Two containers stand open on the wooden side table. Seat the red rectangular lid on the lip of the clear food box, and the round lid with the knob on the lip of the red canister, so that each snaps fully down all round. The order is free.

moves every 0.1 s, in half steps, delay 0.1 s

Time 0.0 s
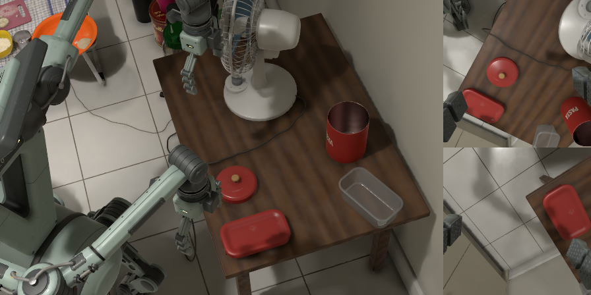C554 R461843441500600500547500588116e397799388 L462830538500600500547500588116e405787599

hold
R500504500 L500504500
R500518500e500518500 L500518500e500518500
R500534500e500534500 L500534500e500534500
R500548500e500544500 L500546500e500544500
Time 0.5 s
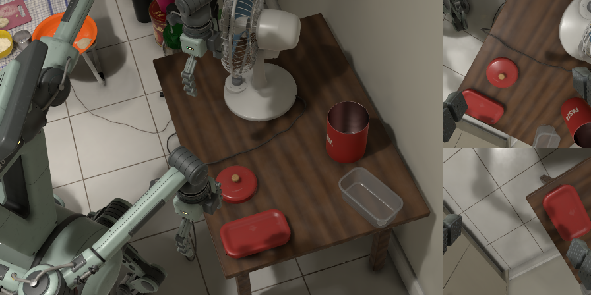C554 R461846441500600500547500588116e397801388 L462833538500600500547500588116e405788599

R500552500e500548498 L500552500e500548502
R500548500e500546500 L500548500e500546502
R500540500e500540500 L500542500e500542500
R500538500e500540500 L500538500e500540500
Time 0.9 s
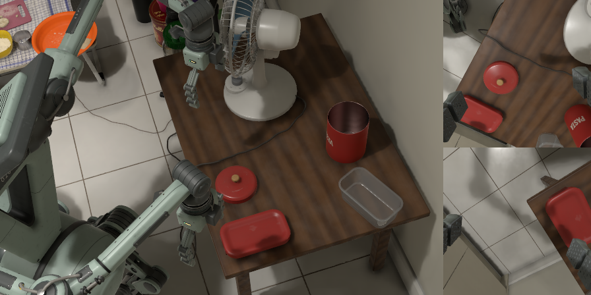C554 R461857441500600500547500588116e397811387 L463844538500600500547500588116e405798599

R500540500e500540500 L500538500e500540500
R500536500e500538502 L500536500e500538500
R500526500e500532502 L500528500e500532498
Re500518502
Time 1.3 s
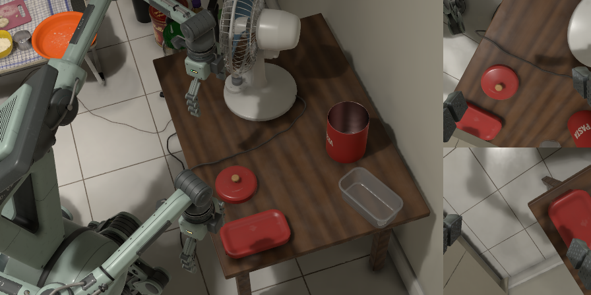C554 R461865441500600500547500588116e397820387 L463852538500600500547500588116e406807599

R500502500
hold
hold
L500502500
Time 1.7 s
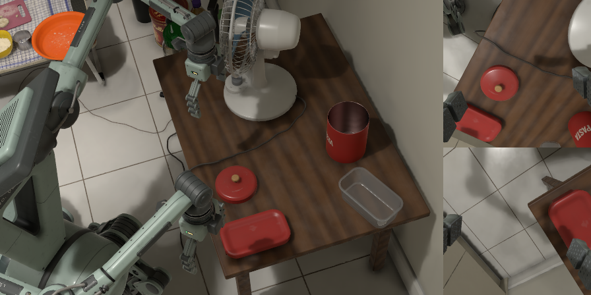C554 R461866441500600500547500588116e397822388 L463853538500600500547500588116e405809599

L495500497500500500460
L472500485500500500460
L451500471500500500460
L444500465
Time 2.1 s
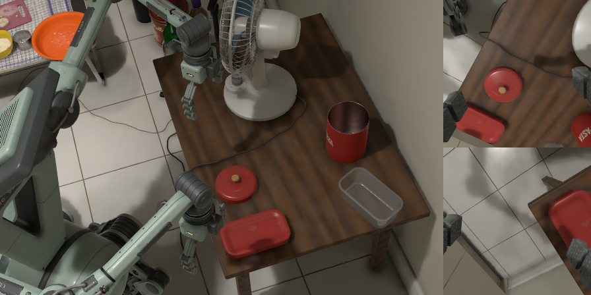C554 R461866441500600500547500588116e397822388 L459853536500600500547500588116e405809599

L449500470
L470500482498500502460
L491500494498500502469
hold
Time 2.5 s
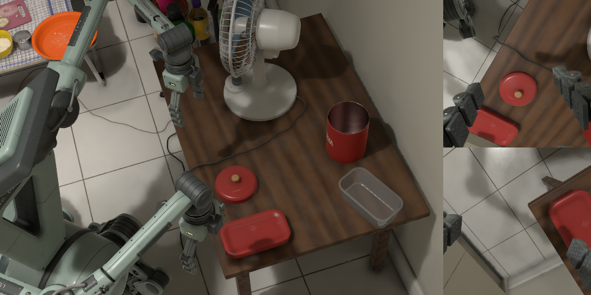C554 R461866441500600500547500588116e397822388 L450853530500600500547499588077e403808599

hold
L500502500500500500500
hold
hold
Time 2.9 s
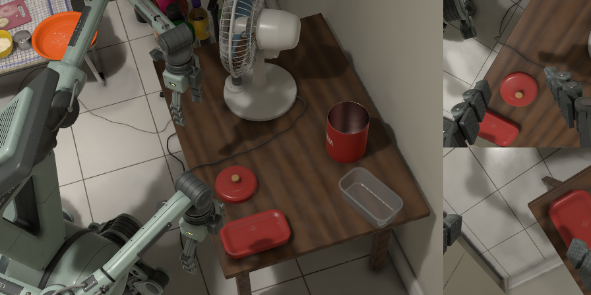C554 R461866441500600500547500588116e397822388 L450853530500600500547500588066e403808599

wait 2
L502504502500504500500
L505510505500508500500
L508516509500512498500
L511522512500516498500
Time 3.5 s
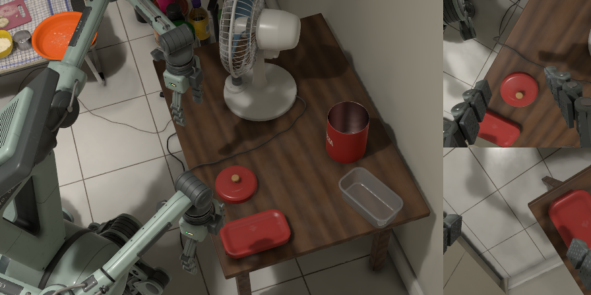C554 R461866441500600500547500588116e397822388 L450854531500600500550500587066e403809600

L513530512500522500500
L515538511500528498500e504538509
L516542509500534498500e510546508
L517546505500540498500e515550505
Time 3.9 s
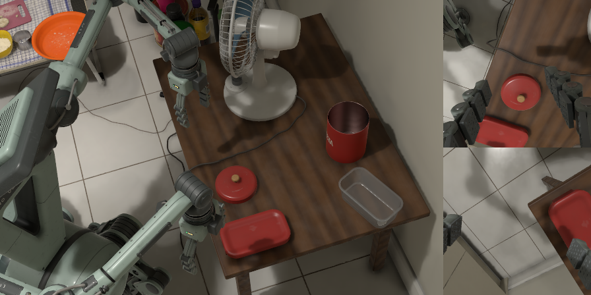C554 R461866441500600500547500588116e397822388 L453860533501600499563500577066e404816602

L520550500502546498500e519550502
L521554492504552497500e528552496
L521554483505556495500e535552491
L522552477507560494500e538548488
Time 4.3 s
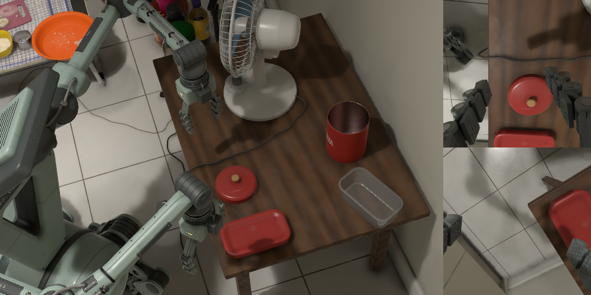C554 R461866441500600500547500588116e397822388 L457871533502600499586499551066e408827602

L522550471509562494500e541540481
L522546467513566493500e544536476
Re498498500 L523538463514568491500e545528472
Re500498502 L524532460516566490500e547520470
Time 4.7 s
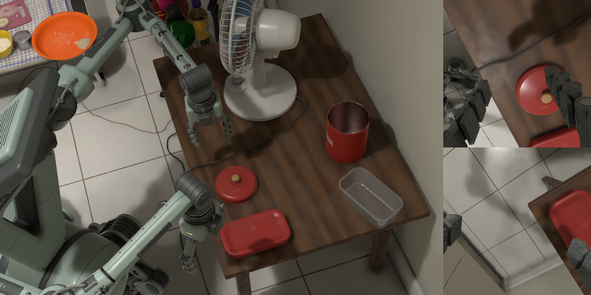C554 R461866441500600500547500588116e397822388 L462882527507600504600493505066e417836598

L524524460518566490500e548512467
L523520463519564492500e542504469
Re500500500 L521514465521560492500e538496468
L522508469520554490500e536492468
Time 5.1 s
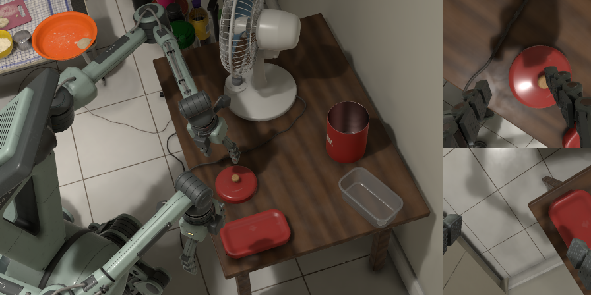C554 R461866441500600500547500588116e397822388 L468888519517598512589490455066e427839590

L521504473521548492500e531490473
Re500500500 L518500478521542492500e525486474
L517498482517536492500e518486478
L514498487513528495500e513488483
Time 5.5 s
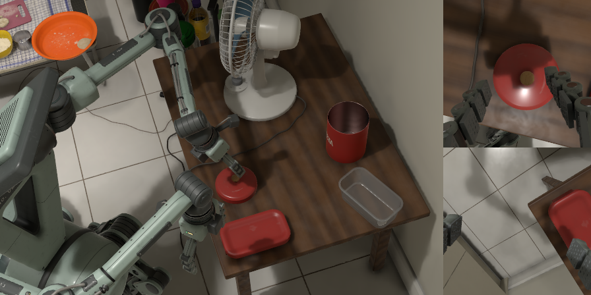C554 R461866441500600500547500588116e397822388 L472889512530594519565495424066e435837584

L511498492511520496500e510490490
L507498494507512496500
L502498498504506499500
L500500500500502500500
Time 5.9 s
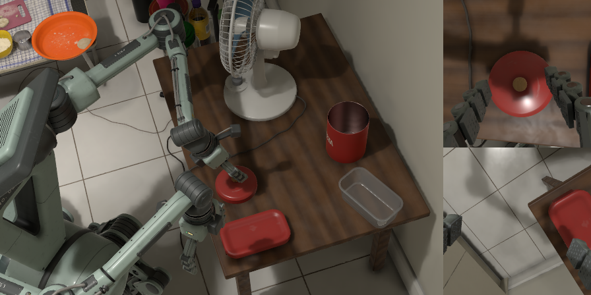C554 R461866441500600500547500588116e397822388 L475889510536591522552500414066e437835581

hold
L500500500
L500500500500500500478
L500516500
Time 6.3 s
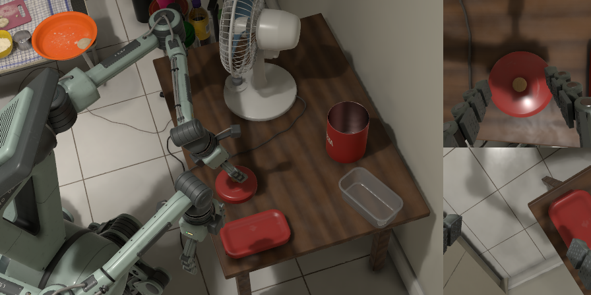C554 R461866441500600500547500588116e397822388 L475889510536591521551500414066e437835581

L498540500
L498554500500498500500
L498554500
L498538500
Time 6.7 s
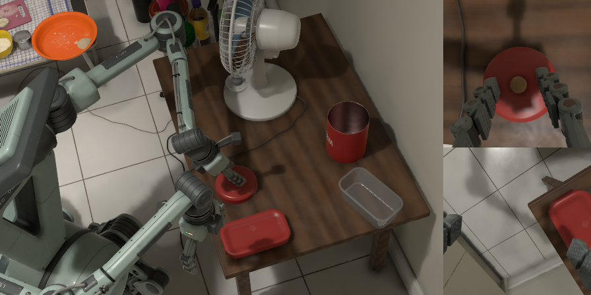C554 R461866441500600500547500588116e397822388 L474898510536591522551500414044e437837581

L500516500
hold
L500500500500500500460
L500500500500500500460
L500500500500500500460
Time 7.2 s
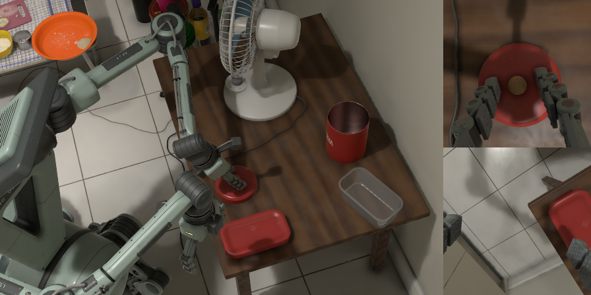C554 R461866441500600500547500588116e397822388 L474901510536591522551500414044e437839580

hold
L500498500500500500465
hold
L500500500
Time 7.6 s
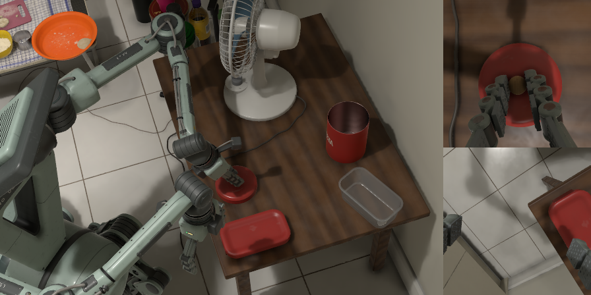C554 R461866441500600500547500588116e397822388 L474901510536591522551500414020e438839580

hold
hold
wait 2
L500468500
L506434501
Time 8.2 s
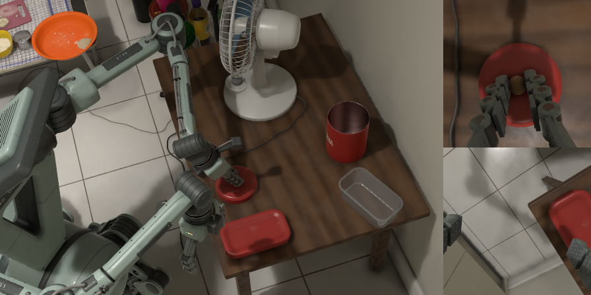C554 R461866441500600500547500588116e397822388 L474901510536591522551500414019e437839580

L523412501
L544410505e505472493
L563414507
L575422509
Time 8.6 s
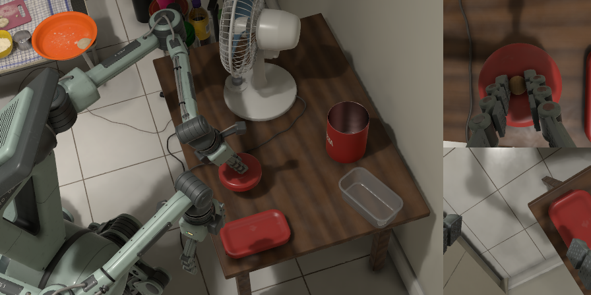C554 R461866441500600500547500588116e397822388 L479884511536591522551500414019e438834580

L582430509
L586432511
L590438510
L594444511
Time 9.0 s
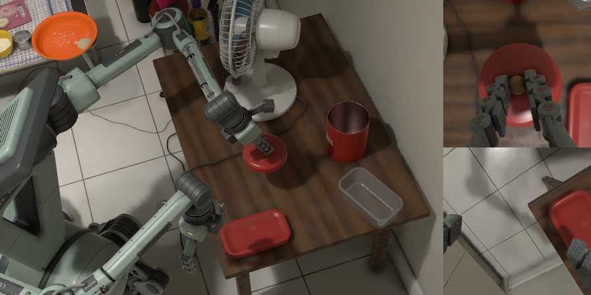C554 R461866441500600500547500588116e397822388 L497868513535591522552500414019e441830576

L599456512e521476463
L603468513
L607486512
L609502512
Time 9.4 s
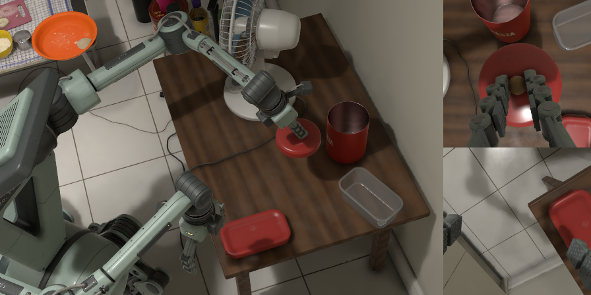C554 R461866441500600500547500588116e397822388 L518858515535591522552501414019e446825567

L611514514
L607520512
L588518510
L567514506
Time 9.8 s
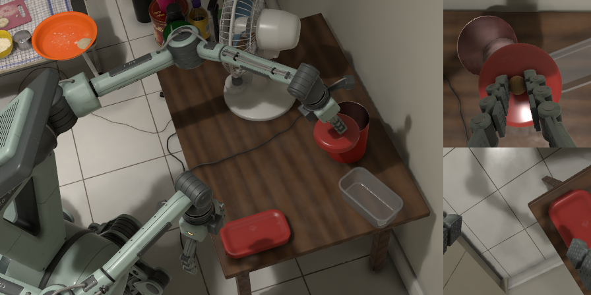C554 R461866441500600500547500588116e397822388 L542860518535591521552501414019e453824552

L538508504
hold
hold
hold
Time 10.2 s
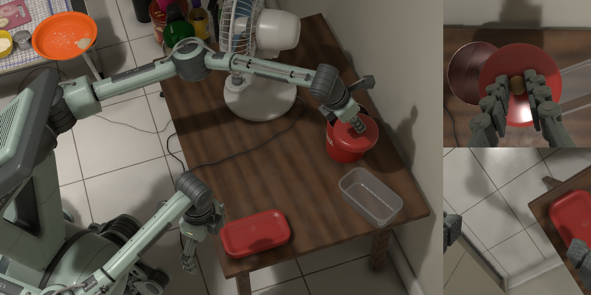C554 R461866441500600500547500588116e397822388 L551861519536591522551500414019e455825545

hold
L499500525502500502500
L496498550507500505500
L495498566507500505500
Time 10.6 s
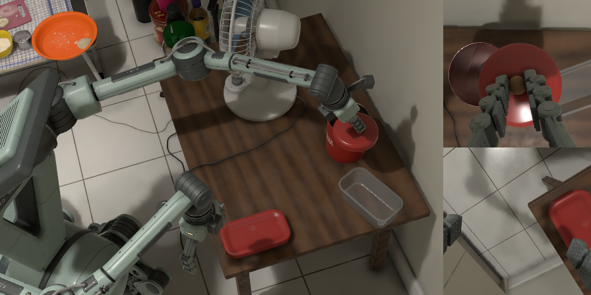C554 R461866441500600500547500588116e397822388 L551862521536591523551501414019e455825546

L495498564507500505500e491492526
L496504548507500505500
L497508525
L500518510
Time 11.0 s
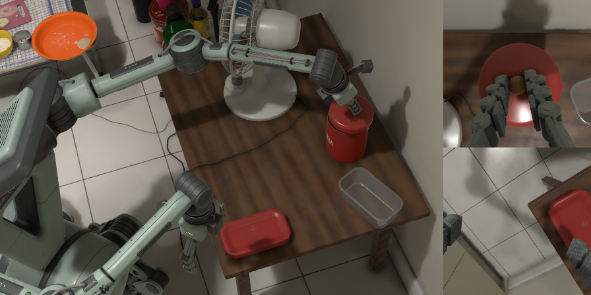C554 R461865441500600500547500588116e397822388 L550861534533591527551507414019e453824551

L501520504
L500520498
L498520500
L497514505
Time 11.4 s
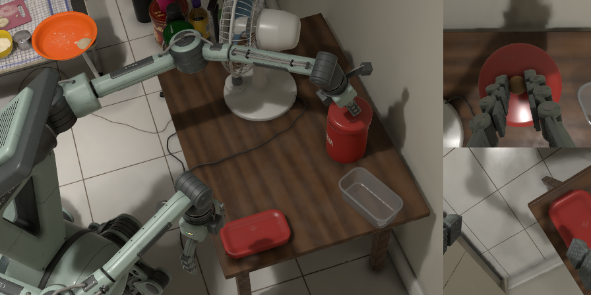C554 R461866441500600500547500588116e397822388 L550866535532590528551508414019e453826552

L495506507
L495506507495500497500
L497508505491500496500
L499510504491500494500
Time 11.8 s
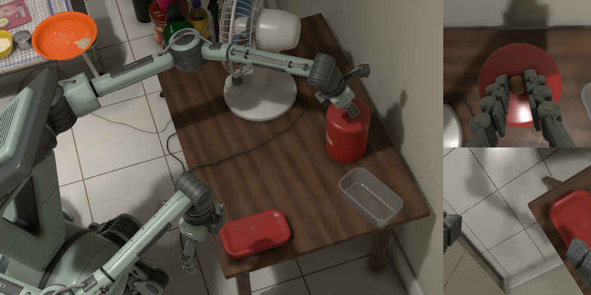C554 R461866441500600500547500588116e397822388 L549868537533590527551507414019e452827555

L498508502493500495500
L500506500495500497500
hold
hold
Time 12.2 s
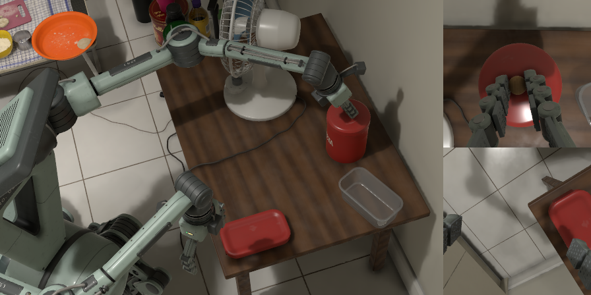C554 R461866441500600500547500588116e397822388 L549870537536591522551500414019e450829560

hold
L500508500
L500516500
L500520500
L498524498
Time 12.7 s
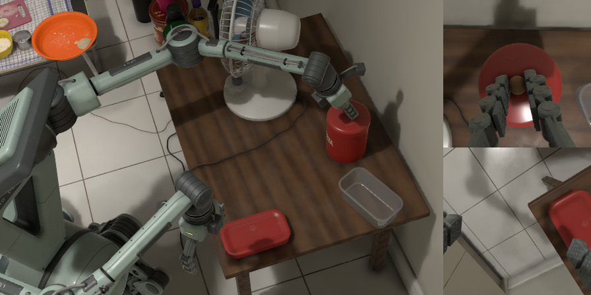C554 R461866441500600500547500588116e397822388 L549871537537590522551500414019e450830560

L498532498
L498540498
hold
L498540498
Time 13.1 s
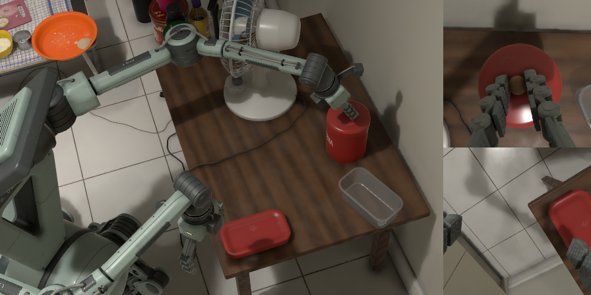C554 R460865441500600500547500588116e397822388 L548871537539589522552499414020e450830561

hold
hold
L498522498
L500508498497502507521
L500504498
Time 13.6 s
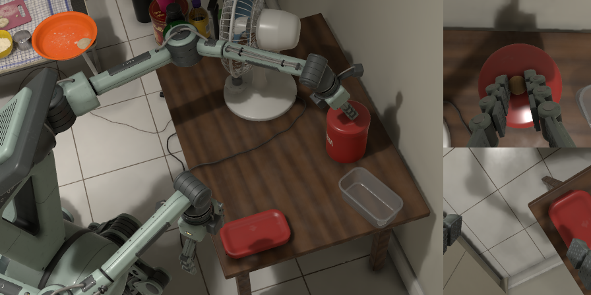C554 R461865441500600500547500588116e397822388 L548871537538589523551500414019e450830561

hold
hold
hold
hold
